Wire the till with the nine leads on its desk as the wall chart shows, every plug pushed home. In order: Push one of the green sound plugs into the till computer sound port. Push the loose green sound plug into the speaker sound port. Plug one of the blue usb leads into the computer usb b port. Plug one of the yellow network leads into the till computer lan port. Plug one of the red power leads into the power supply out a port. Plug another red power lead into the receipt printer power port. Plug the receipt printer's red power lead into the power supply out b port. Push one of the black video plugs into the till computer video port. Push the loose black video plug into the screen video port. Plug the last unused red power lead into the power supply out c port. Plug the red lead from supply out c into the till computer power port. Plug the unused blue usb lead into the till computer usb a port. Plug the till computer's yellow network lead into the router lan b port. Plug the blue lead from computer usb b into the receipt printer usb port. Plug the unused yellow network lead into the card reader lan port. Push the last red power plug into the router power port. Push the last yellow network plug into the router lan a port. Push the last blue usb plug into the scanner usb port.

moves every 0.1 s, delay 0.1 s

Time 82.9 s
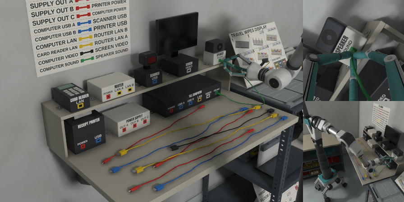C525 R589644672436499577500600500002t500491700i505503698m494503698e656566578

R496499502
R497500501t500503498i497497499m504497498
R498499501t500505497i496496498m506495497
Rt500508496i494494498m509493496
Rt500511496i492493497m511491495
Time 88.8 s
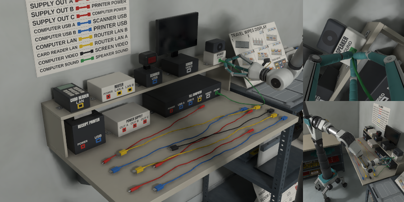C525 R590644671436499577500600500002t500493701i504504698m492505700e658565577

hold
hold
R500499501t500502499i499498500m507496498
R499499502t500503498i498497499m511494496
R498499503t500505498i497496499m515492494
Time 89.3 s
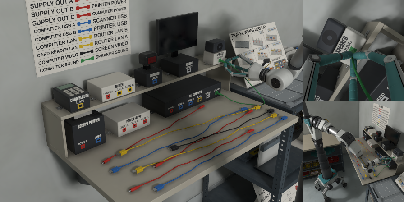C525 R590645671436500576500600500002t500491700i505503699m493504699e657565577

R496498504t500508497i495494498m518491492
R494498504t500511497i493494497m520489490
R493498505t500513496i491494496m522488489
R492498505
R492498506
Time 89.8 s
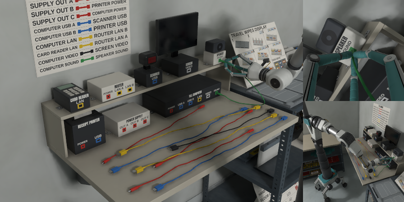C525 R589645672436500576500600500001t500491700i506502699m497505698e657566578

Rt500504500i495499499m500496500
Rt500506499i492499498m500492500
Rt500509498i489498497m499489500
Rt500511497i487496496m501486499
R494499504t500514496i487494495m503483497
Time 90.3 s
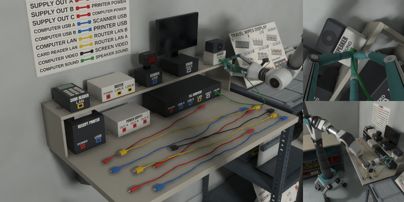C525 R589644673436499576500600500002t500491701i502504698m492503700e656566578

Rt500517495i489492495m509483495
hold
hold
R496498500
R498498499
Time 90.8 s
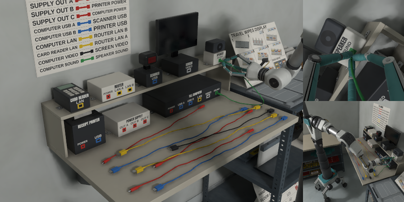C525 R589645673436500576500600500002t500492701i500504698m489502701e656566578

R500498498
R501498497
R501498497
hold
hold
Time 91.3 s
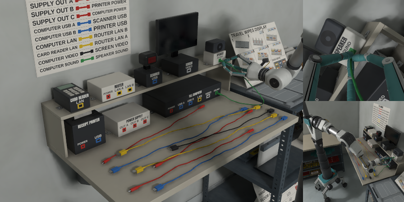C525 R589645673436500577500600500004t500494700i498504697m486497701e657565578

hold
Rt500495500i512494501m508514499
Rt500491500i516495503m502516501
Rt500485500i524507505m495518501
Rt500484500i518515504m492517502
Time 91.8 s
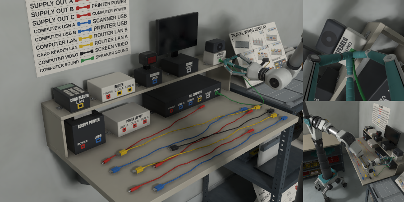C525 R589644672436499577499600500005t500491699i509501699m493495698e657565578

Rt500482501i504509501m492517502
Rt500481501i494501499m495510501
Rt500486500i492496498m499500500
Ri496496498m501496499
Rm502495500
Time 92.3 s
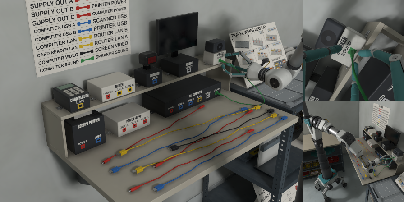C525 R589645672436500577500600500036t500463700i514510700m484512700e657565578

Rm502497500
hold
hold
R505489493
R511480485
R520474473e527476489
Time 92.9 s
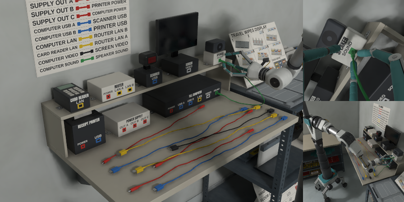C525 R590643672436500577500600500033t500463700i513508699m487508700e657565577

R524475460e530475485
R518484444
R507494431500500500500
R497505425497503498500
R491510429494508496500
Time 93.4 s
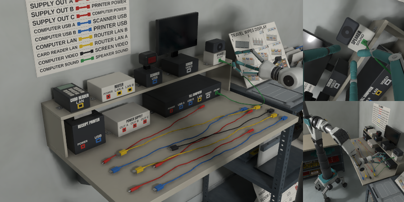C525 R597637650436501577500600499033t500463700i513508699m487508700e669554571

R492513450489515493500
R496515472484521490500
R498515490480525489500
R499516496477527490500
R499516498476527492500
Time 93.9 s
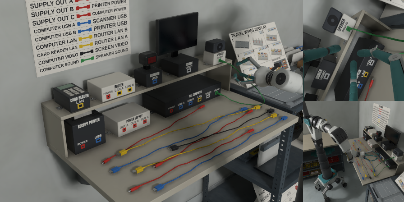C525 R596646635466529589509596473033t500463700i513508699m487508700e672550569

R500516499475527493500
R500516499475527495500e493510506
R501516500474527497500e489513507
R502517501474528500500e488514508
R502517502474528502500
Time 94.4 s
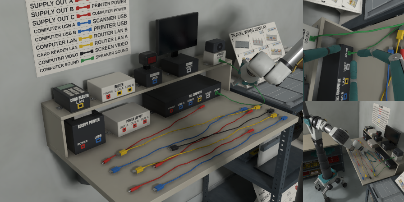C525 R599654635500560580499580440033t500463700i513508699m487508700e670553571

R503517502475528504500
R503517502475528506500
R505517503476528508500
R505517503477528510500
R506517503478527512500
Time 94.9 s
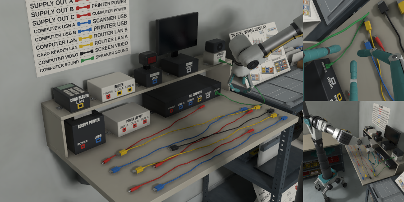C525 R602665635521586547463552423033t500463700i513508699m487508700e664558574

R506517503479527514500
R508517503480527515500
R509517503482526516500
R508518502486523515500
R507520501489518513500
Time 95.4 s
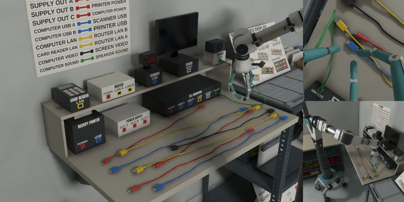C525 R604674634512599511426516435033t500463700i513508699m487508700e661559576

R505521500493512508500
R503521499497506505500
R501515498499502502500
hold
hold
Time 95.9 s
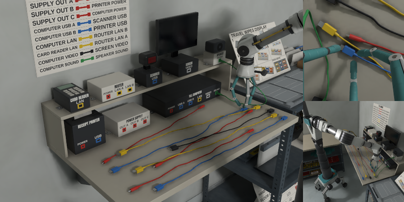C525 R605683634503600502416503446033t500463700i513508699m487508700e659560577

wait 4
R501498498
hold
hold
R499503498499501502500
R498506498498501503500
R498508498
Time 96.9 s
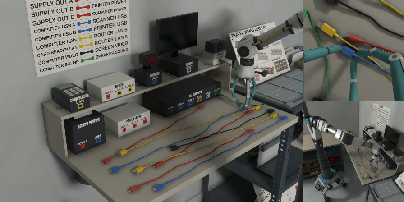C525 R605684634502600501416502446033t500463700i513508699m487508700e659560577

R499507498
R500506498
R500504498
R500502499
hold
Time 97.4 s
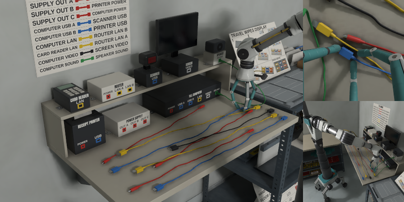C525 R604687634500600500416500446033t500462700i513508699m487508700e657562578

Rt500500499
hold
hold
R501499498
Rt500499501i498499500m502499500
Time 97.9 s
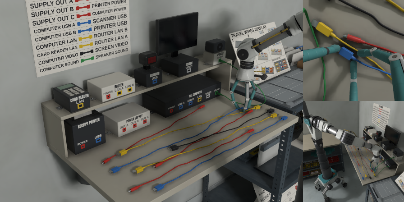C525 R604687634500600500416500446034t500462699i513508699m487508700e657562578

Rt500501501i494496500m506496500
Rt500501502
Rt500502501
Rt500502501
Rt500503499
